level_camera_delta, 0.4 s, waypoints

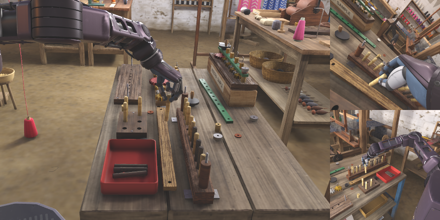R 28 355 823, 0 100 0, 100 0 6, 4, tips 13 30 103, 20 47 105, 5 46 104, -8 34 51, -17 33 46. Base. Camera 482, 2 43 90, 100 -5 0

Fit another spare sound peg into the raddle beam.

R563506481500500499496t501509497i498494498m500496498r500500497l500500499 B500500500
